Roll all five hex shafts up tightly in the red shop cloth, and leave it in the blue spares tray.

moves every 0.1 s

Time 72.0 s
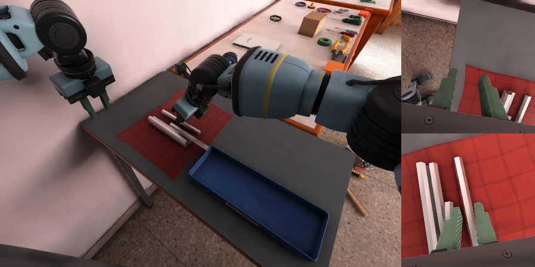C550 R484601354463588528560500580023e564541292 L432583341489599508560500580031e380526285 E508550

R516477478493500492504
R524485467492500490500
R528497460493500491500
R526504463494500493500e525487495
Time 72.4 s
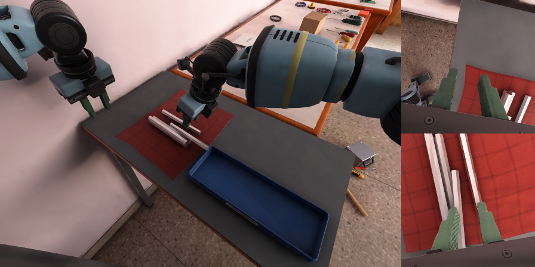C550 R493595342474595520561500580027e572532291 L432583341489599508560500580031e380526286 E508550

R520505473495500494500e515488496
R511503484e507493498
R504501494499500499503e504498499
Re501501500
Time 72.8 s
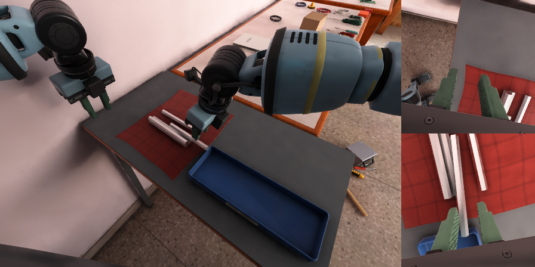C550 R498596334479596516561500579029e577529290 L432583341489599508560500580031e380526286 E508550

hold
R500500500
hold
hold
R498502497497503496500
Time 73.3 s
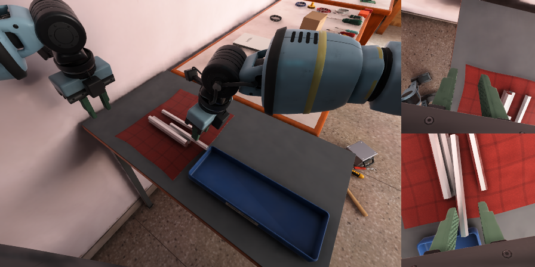C550 R498596334480597516561500579030e577529289 L432583341489599508560500580031e380526285 E508550

R496503495494506493500
R495505495493507492500
R496507496494507493500
R498510498
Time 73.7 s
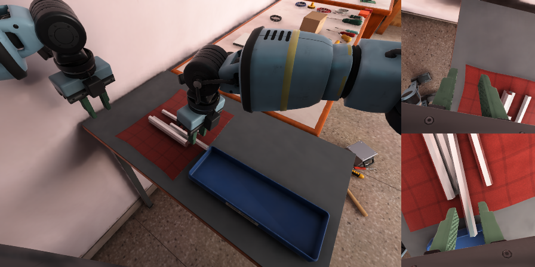C550 R496599332491599509569500573030e569529291 L432583341489599508560500580031e380526285 E508550

R499512500
R499511500
R499507500500500500500
hold
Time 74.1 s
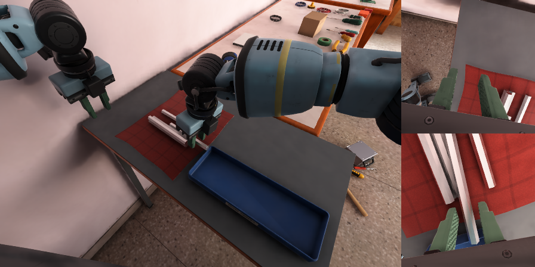C550 R496603332491599508569500573030e567531291 L432583341489599508560500580031e380526285 E508550

hold
R500500500500500500477
hold
hold
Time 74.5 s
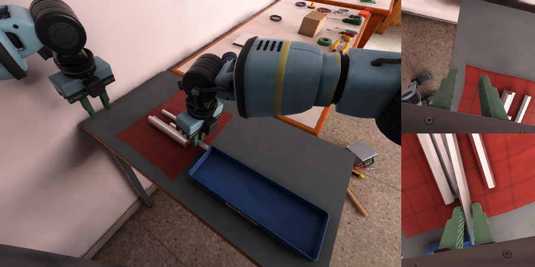C550 R496603332491599508569500573013e567531291 L432583341489599508560500580031e380526285 E508550

hold
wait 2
R498490504
R496481509501499501500
R492482522503498503500
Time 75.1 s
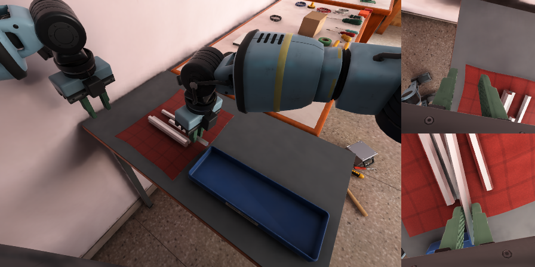C550 R495599334491599509568500573013e566530291 L432583341489599508560500580031e380526285 E508550

R489490534504497504500
R488498542504496505500
R488502544504496505500
R489505539504497504500
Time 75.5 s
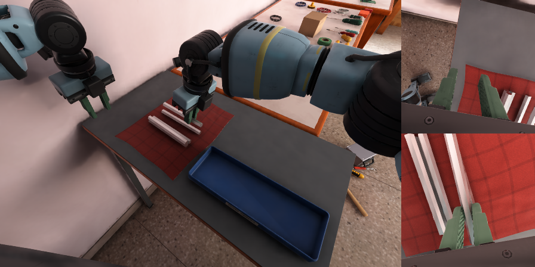C550 R491597350484598513564501577013e556534291 L432583341489599508560500580031e380526285 E508550

R490505534504498503500
R492506528503498502500
R495506516502499502500
hold
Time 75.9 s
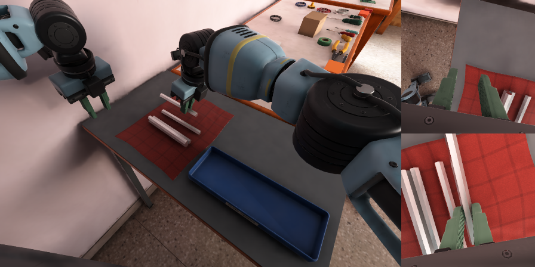C550 R487599361480597515562501578013e543540290 L432583341489599508560500580031e380526285 E508550

R500500501501500500500
hold
R500500500
hold
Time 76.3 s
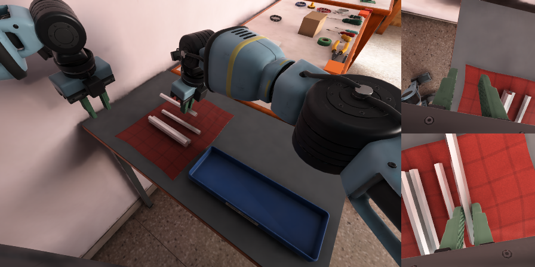C550 R487599361480597516562500578013e543540290 L432583341489599508560500580031e380526285 E508550

R500503500
R500511498501500502500
R500517496502500502500
R499516495
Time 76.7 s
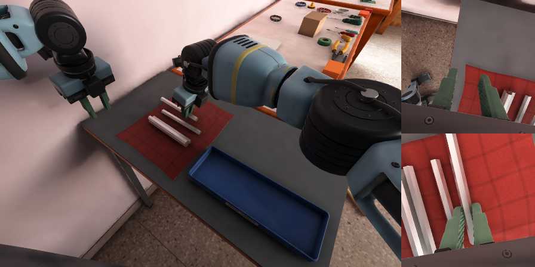C550 R487604360478596517562500578013e546542290 L432583341489599508560500580031e380526285 E508550

R495511492
R492506490
R491502488
R491499488500500501500
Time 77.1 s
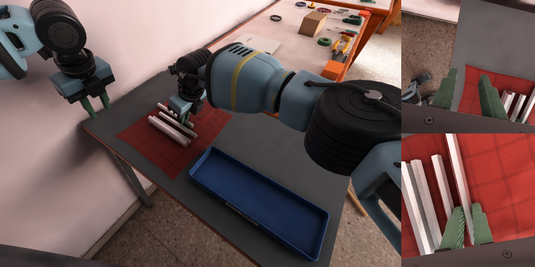C550 R484607356478596518562500578013e548543291 L432583341489599508560500580031e380526285 E508550

R492499489
hold
hold
R500500500
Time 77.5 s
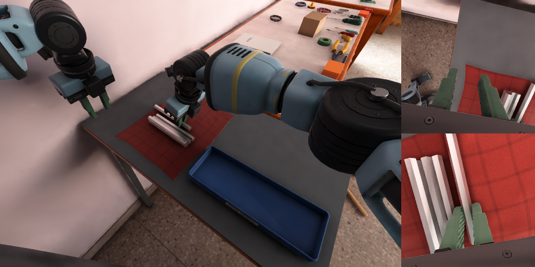C550 R482606354478596518562500578013e550542291 L432583341489599508560500580031e380526285 E508550

hold
hold
R502493500500500499500
R505484499499499498500
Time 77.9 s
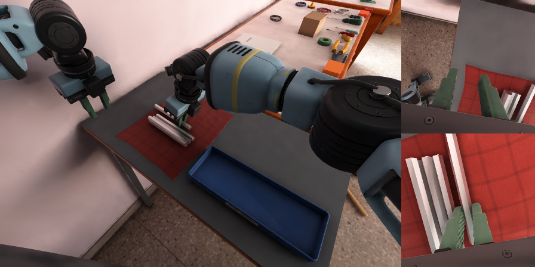C550 R483605354479596517562500578013e550541291 L432583341489599508560500580031e380526285 E508550

R507484490
R508491479
R506499476
R502503481
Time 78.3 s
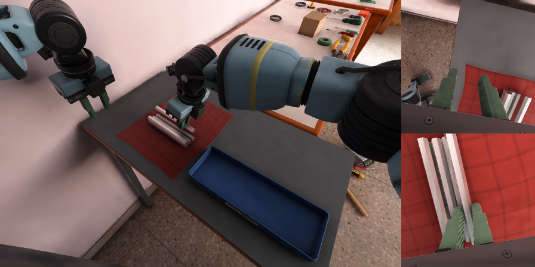C550 R485601347479596517562499579013e558537292 L432583341489599508560500580031e380526285 E508550

R499506488
R499507495
hold
R500502500
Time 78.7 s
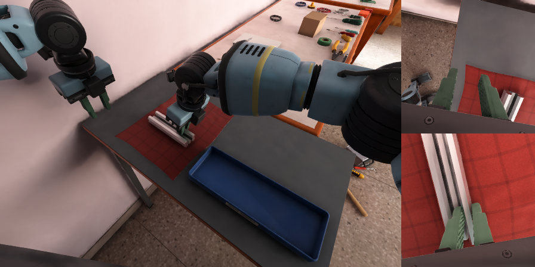C550 R485604344479596517562500579013e560537292 L432583341489599508560500580031e380526285 E508550

hold
hold
R500500500500500500510 L508506496501500502500
R500498500500500500506 L517514493502500503500
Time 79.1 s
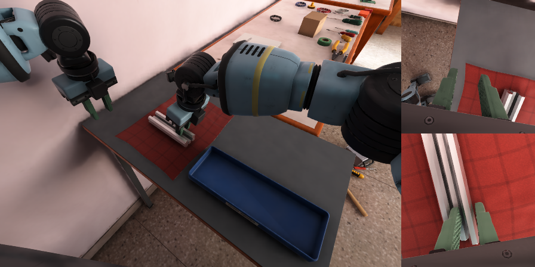C550 R485604344479596517562500579023e560537292 L434585340488599509560500580031e381526286 E508550

R500490500 L524522490504500505500
R499480498500500500503e499485500 L526525488505500506500
R496475489 L522524489504500505500
R493477477500500500504 L515517494503500503500
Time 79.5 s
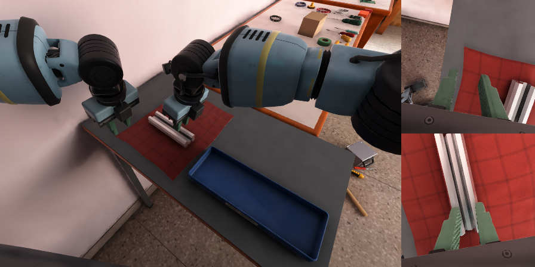C550 R484597342479596517562500579022e560532291 L443594336481597515560500580031e387529292 E508550

R489488465499499499500 L507510497
R485499457499499499504 L502503499
R484505453
R485505454
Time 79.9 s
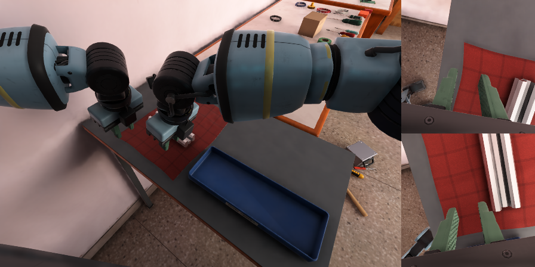C550 R478595323480597516561500579029e562527291 L445596335480597516560500580031e388530293 E508550

R488504463
R491504474499499500500
R495502486
hold
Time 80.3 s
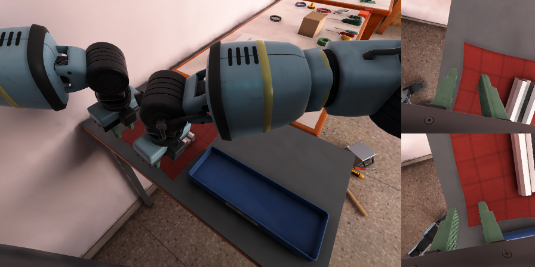C550 R475596313479597516560500580029e560526291 L445596335480597516560500580031e388530293 E508550

hold
hold
hold
R497510502 L497510501
R495519503 L495520502
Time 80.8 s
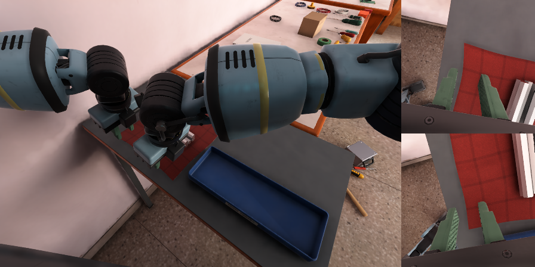C550 R474599314479597515560500580029e560527291 L444599336480597515560500580031e388531293 E508550

R494522502 L494523503
R495520502e491509501 L496520503
R498518501 L498518501
R500514500 L499515500
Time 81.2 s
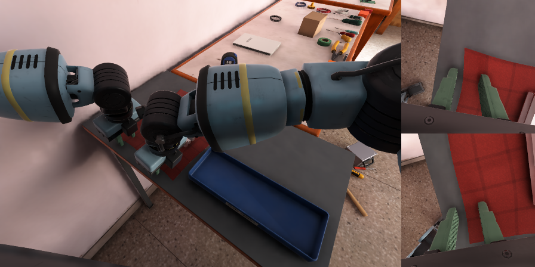C550 R473607314480597515560500580029e557531291 L443607337480597516560499580031e388535293 E508550

R500508500 L500508500
hold
hold
R501504501499500500494 L500505501498500501492
R502502503499500500486 L502503502498500501485
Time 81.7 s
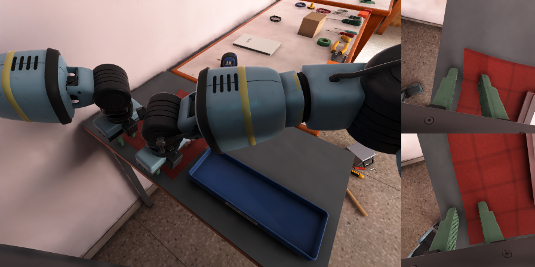C550 R473607315480597516560499580027e557532292 L443607337480597516560499580030e388535294 E508550

R503502504 L503502504
R502502503500500500492 L502502503499500501492
R503502504500500500500 L502502503
R503502504499500500495 L502502503500500500495
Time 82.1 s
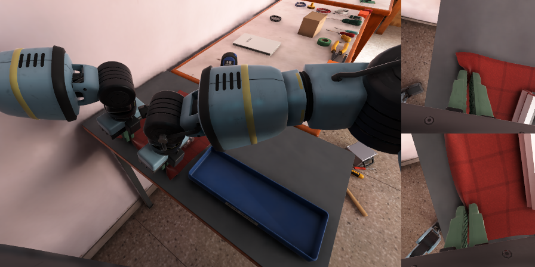C550 R474607316480597516560499580005e557532292 L444607338479597516560500580006e390535295 E508550

R503502504 L502502503
R502502502 L501502503
R502502502500500500500 L501502502
hold
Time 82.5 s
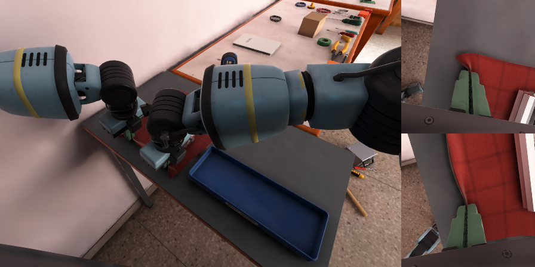C550 R474607317479597516560500580002e558532292 L445607339479597516560500580002e391535295 E508550

hold
hold
R503493503 L502494503e504493502
R506485507 L505485507
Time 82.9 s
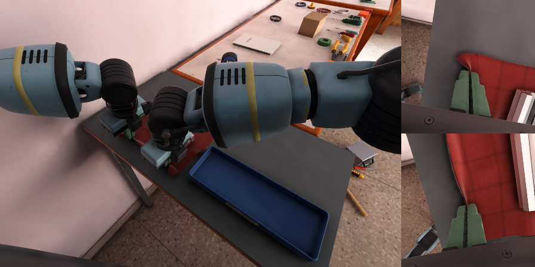C550 R475605318480597516560500580002e559531291 L445605340479597516560500580002e391534295 E508550

R510479513 L510478513
R514479518 L515479518
R518483523 L519483524
R520489526 L520489526
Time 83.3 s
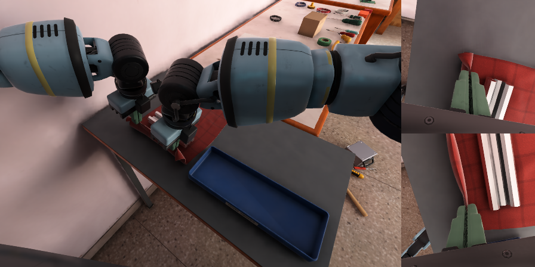C550 R482597326480597516560500580002e563528291 L452597349479597515560500580002e398531299 E508550

R521494528 L521495527
R521499528 L522499527
R520503526 L520503526
R518505523 L518505523e527503508
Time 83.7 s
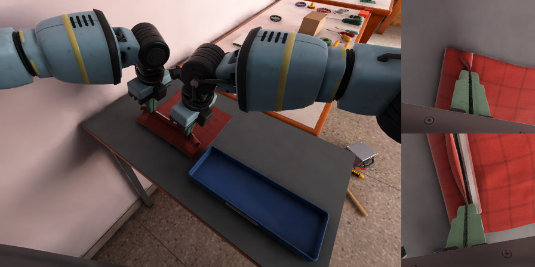C550 R490597338480597515560500580002e567531291 L460597360479597515560500580002e410532304 E508550

R513507518501500500500 L514507518e524503507
R510508514 L510507514
R507507509 L506507508
R504503506 L504503505
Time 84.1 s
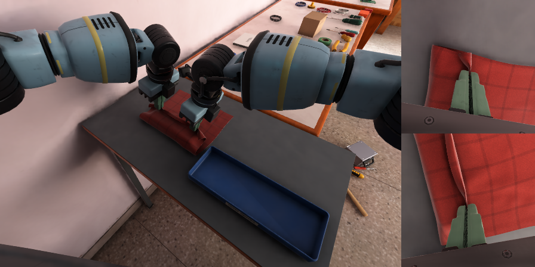C550 R494600343480597516560500580002e568533291 L464599365479597516560500580002e418534306 E508550

L502501502
hold
R500500500
hold
R500500500500500500510 L500500500500500500510
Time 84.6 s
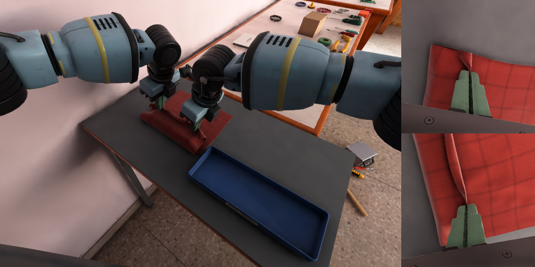C550 R494600343480597516560499580002e569534291 L464599365479597516560500580002e419534306 E508550

R501500501500500500508 L501500501500500500508
R502500503500500500514 L502500503500500500518
R504499505 L504500505
R506499508500500500517 L506499508500500500516
